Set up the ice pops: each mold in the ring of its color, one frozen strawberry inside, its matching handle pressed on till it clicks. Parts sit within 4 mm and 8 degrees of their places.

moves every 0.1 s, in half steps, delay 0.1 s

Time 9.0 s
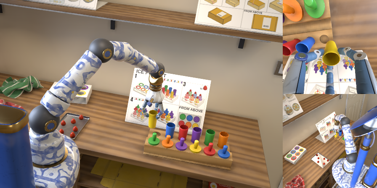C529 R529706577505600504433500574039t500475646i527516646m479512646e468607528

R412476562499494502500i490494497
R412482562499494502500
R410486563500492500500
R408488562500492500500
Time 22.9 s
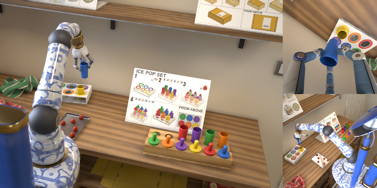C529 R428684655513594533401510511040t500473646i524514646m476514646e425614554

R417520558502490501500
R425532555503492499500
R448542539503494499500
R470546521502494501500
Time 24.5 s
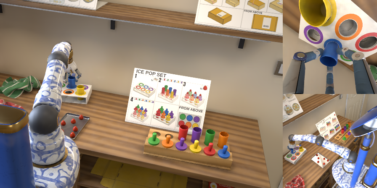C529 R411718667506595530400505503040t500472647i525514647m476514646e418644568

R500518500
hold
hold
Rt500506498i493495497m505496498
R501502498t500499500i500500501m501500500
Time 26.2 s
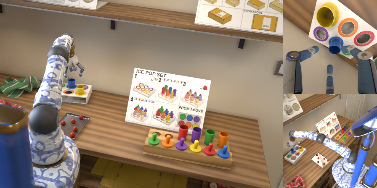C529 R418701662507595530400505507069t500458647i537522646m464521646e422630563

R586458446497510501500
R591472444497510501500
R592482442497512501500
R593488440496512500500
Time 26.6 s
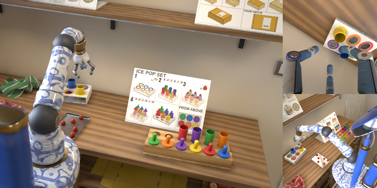C529 R440694648508596528401504516069t500458647i537522646m464521646e432614553

R593490440496512500500
R592492442496514500500
R592492442497514501500
R593494440496514503500
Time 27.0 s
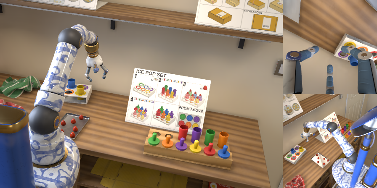C529 R458692637510596526403503525069t500458647i537522646m464521646e440606544

R594492443495514502500
R593492445496514500500
R592492442497514501500
R593492440497514501500
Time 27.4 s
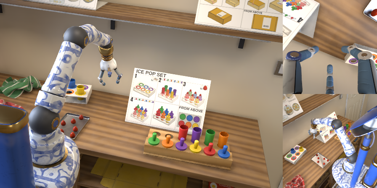C529 R478690623511597523406503535069t500458647i537522646m464521646e447602536

R593492440497514501500
R592494442496516500500
R592492442496516500500
R592492442497514501500
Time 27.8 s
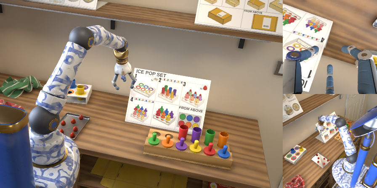C529 R501689608513597519412503547069t500458647i537522646m464521646e453600531

R595492441497514501500
R594492443497516501500
R592494442496516503500
R593494440497514501500
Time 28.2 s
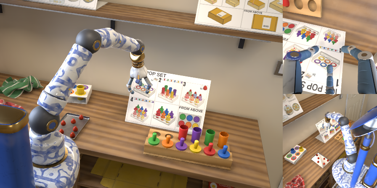C529 R519687597513598516417502555069t500458647i537522646m464521646e461602527

R593492440497514501500
R592492442497514501500
R592494442497514501500
R592496442498512499500
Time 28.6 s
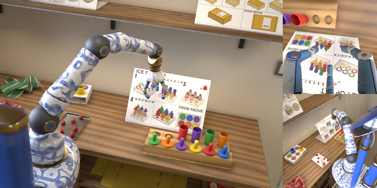C529 R540686584513598513423502564069t500458647i537522646m464521646e471606524

R592500442498512499500
R592508442498512499500
R591524444498512499500
R585540448497512501500
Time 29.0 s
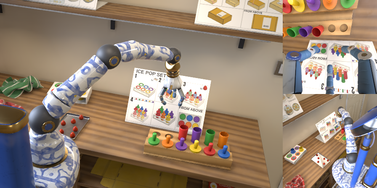C529 R560688571514599510429503570069t500458647i537522646m464521646e482616522

R570562456497510501500
R551578467498508499500
R531578482501508498500
R512564493501506498500
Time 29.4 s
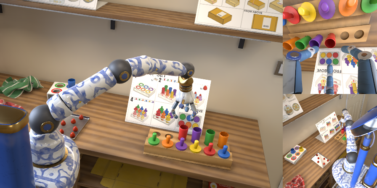C529 R572703563513599508434503575069t500458647i537522646m464521646e491629521

R503536499
hold
R500500500
R500500500
hold
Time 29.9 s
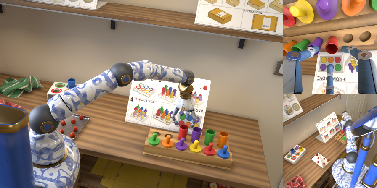C529 R572708563514599508435503576069t500458647i537522646m464521646e492630522

hold
R496518498t500505500i496497500m504498500
R494536499
R496540500t500505500m504498500
R498536499t500505500i496498500m504498500
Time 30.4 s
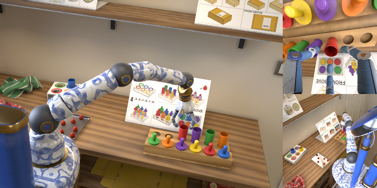C529 R571713563514599508435503576061t500462647i534519646m467520646e492631522

R498528499t500505500i496498500m504498500
R500518500t500505500i496498500m504498500e498506508
R500508500t500505500i496498500m504497500
Rt500505500i496498500m504497500
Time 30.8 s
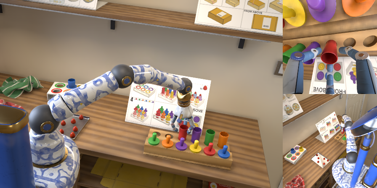C529 R571719563514599508435503576051t500468647i530517646m471517646e493633523

Rt500505500i496498500m504498500
Rt500505500i496498500m504498500
Rt500505500i496498500m504498500
Rt500501499i500499500m500499500
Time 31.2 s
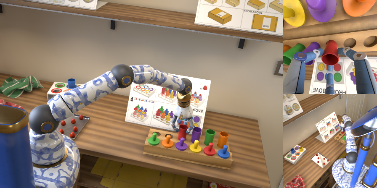C529 R571719562514599508435503576042t500473647i526516647m475515647e493633523

Rt500505498i494496498m505496498
Rt500509496i489493495m511493495
R500496500t500512495i486492494m514492494
R498474499t500511496
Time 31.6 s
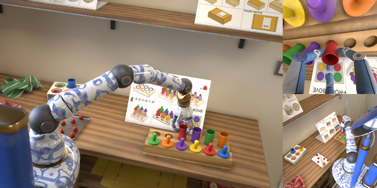C529 R571719562514599508435503576040t500474646i525515646m476514646e493633523

R495450502m513493495
R473440514500498500500i487492495
R448444526
R425458535499496502500
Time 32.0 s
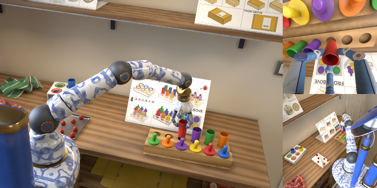C529 R565707565514599508434504575039t500475646i525515646m476514646e487623523

R411474542499494502500
R405484545500492500500
R405488545500492500500
R405490545499494502500
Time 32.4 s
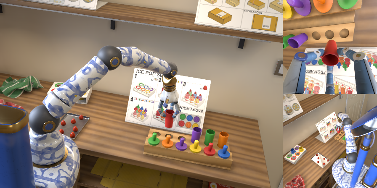C529 R548703574514599509431504572039t500475646i525515646m476514646e475611525

R405492545499494502500
R405492545499492502500
R405490545499490502500
R405490545499490502500
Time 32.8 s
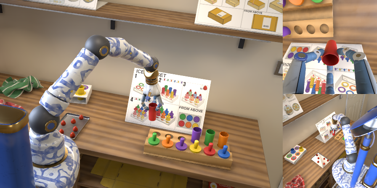C529 R527701584514599509427504568039t500475646i525515646m476514646e464604528

R405492545499492502500
R405492545499492502500
R405492545499490502500
R405492545499490502500
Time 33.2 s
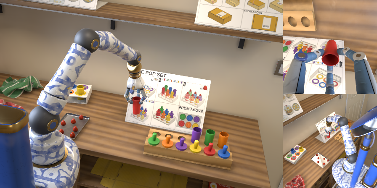C529 R506699594513599510422504563039t500475646i525515646m476514646e454600530

R405490545500490500500
R406492543500490500500m514494495
R405492545501492503500
R405490545501492503500
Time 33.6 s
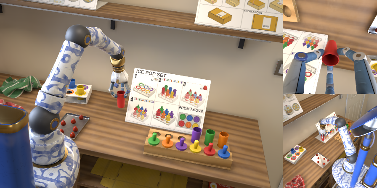C529 R485698605512599511418504557039t500475646i525515646m476514646e446599533

R405490545500490500500
R405492545500490500500
R405492545499490502500
R406492543499490502500
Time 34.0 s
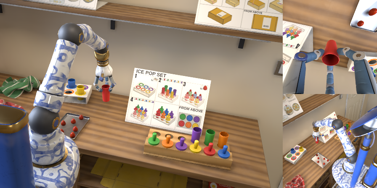C529 R464696615511599511414504551039t500475646i525515646m476515646e438600537

R405492545502492501500
R405492545502492501500
R406492543500490500500
R408492544500492500500
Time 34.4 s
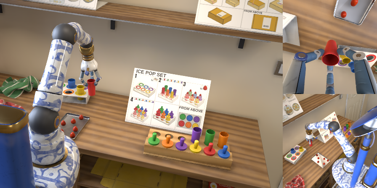C529 R441694627510599512410504544039t500475646i525515646m476515646e431603543

R405492545502492501500e457526530
R405492545502492501500
R405492545502492501500
R408492544502492501500
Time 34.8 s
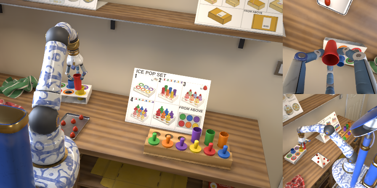C529 R422692636510599513408504540039t500475646i525515646m476515646e422610550

R408492544500494500500
R406494543500494500500
R410500543502494501500
R430510535502494501500
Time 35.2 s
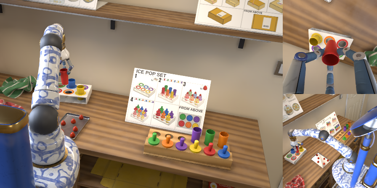C529 R401691646509599513406504535039t500475646i526515646m477515646e411624559

R450518525
R473512514
hold
Ri486493494m512492495
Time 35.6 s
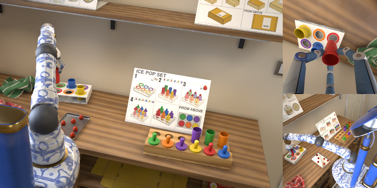C529 R392693650509599513406504533039t500475646i526515646m477515646e407633563

hold
R502506501501500503500
R505528498501500507500
R509552495500500509500
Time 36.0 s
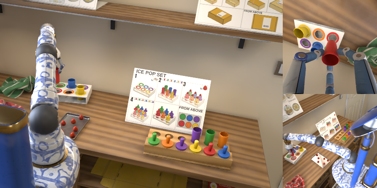C529 R392695650507599514406502533039t500475646i525515646m476514646e409631562

R506562496501500507500
R501564498500500504500i487492495m514494495
R500562500
R500558500
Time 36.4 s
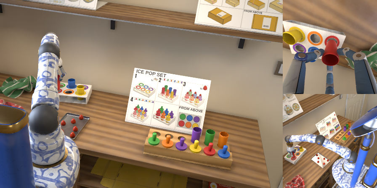C529 R393710650503599514406498533039t500475646i525515646m476514646e411633563

R500546500
R500532500
R500516500
hold
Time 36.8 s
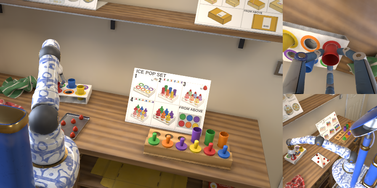C529 R393718650503599514406498533039t500475646i525515646m476514646e410635565

hold
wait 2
R501502498t500505499i493496498m507496498
Rt500501500i499500500m501500500
Rt500499500i501500500m499500500
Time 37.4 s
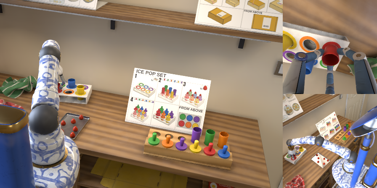C529 R393718650503599514406498533041t500474647i526516646m475515646e410635564

R502500501t500498500i501501500m499501500
Rt500498500i502501500m498501500
R500500500t500497500m498501500
Rt500490500i508504500m493504500
R500496500t500486500i510505500m490505500
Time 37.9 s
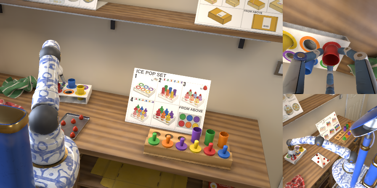C529 R393718650503599514406498533047t500471647i528517647m473516646e410635565

R500474500i508504500
R504448497i503502500
R524440487
R549446477501502498500
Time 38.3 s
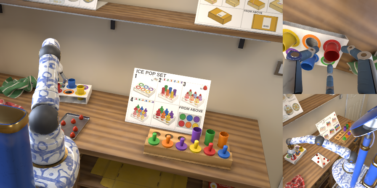C529 R394711649503599514406498533068t500458647i537521647m464521646e412630562

R573462468501504498500
R588478460499504497500
R597490456499504497500
R598498454500506496500
